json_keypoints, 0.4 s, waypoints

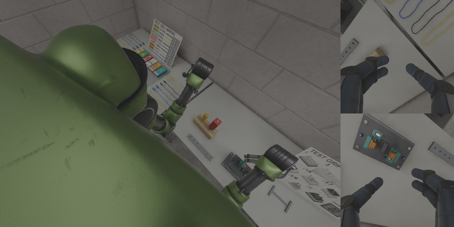R 444 -232 198, -2 12 -99, -56 82 11, 49, tips 0 -33 146, 12 32 147, -12 32 147. L 492 292 301, 0 0 -100, 77 64 0, 29, tips 0 24 145, 12 -22 146, -12 -23 147. Base. Camera 74 46 888, 29 33 -90, 75 -66 0
{"right": {"points": [446.3, -246.6, 316.7, 463.5, -260.5, 193.9, 425.1, -204.0, 201.3], "thumb": [0.0, -33.4, 145.8], "index": [11.5, 32.4, 146.6], "middle": [-11.5, 32.5, 147.0]}, "left": {"points": [491.5, 292.7, 420.8, 510.7, 308.1, 300.8, 473.2, 276.5, 300.8], "thumb": [0.0, 23.5, 145.3], "index": [11.5, -22.3, 146.2], "middle": [-11.5, -23.0, 146.8]}, "base": [0.0, 0.0, 0.000]}

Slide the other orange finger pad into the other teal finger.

{"right": {"points": [467.1, -228.3, 336.0, 484.4, -242.4, 213.1, 445.7, -185.5, 220.7], "thumb": [0.0, -33.5, 145.7], "index": [11.5, 32.8, 146.5], "middle": [-11.5, 32.9, 146.9]}, "left": {"points": [491.4, 292.8, 420.8, 510.8, 308.2, 300.8, 473.1, 276.5, 300.8], "thumb": [0.0, 23.8, 145.4], "index": [11.5, -22.6, 146.2], "middle": [-11.5, -22.8, 146.1]}, "base": [0.1, 0.0, 0.000]}
